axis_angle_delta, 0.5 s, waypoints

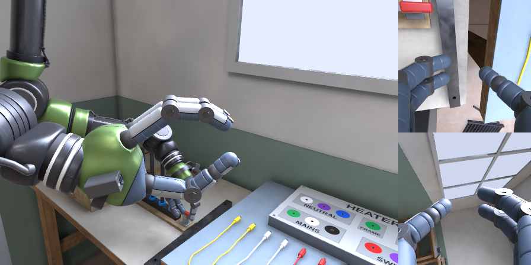R 404 -222 508, 97 0 25, -25 0 97, 30, tips 0 -24 146, 12 23 147, -12 23 147. L 388 204 117, 17 -12 -98, 63 -75 20, 32, tips 0 25 145, 12 -24 146, -12 -24 147. Base. Camera 357 -504 619, 8 94 -34, 100 -8 3

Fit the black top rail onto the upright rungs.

right position: 0.0 0.0 0.0; thumb: 0.0 0.0 0.0; index: 0.0 0.0 0.0; middle: 0.0 0.0 0.0
left position: -1.3 0.4 -9.5; rotation: -0.28 0.27 0.92 7.4; gripper: 3.2; thumb: 0.0 0.0 0.0; index: 0.0 0.0 0.0; middle: 0.0 0.0 0.0
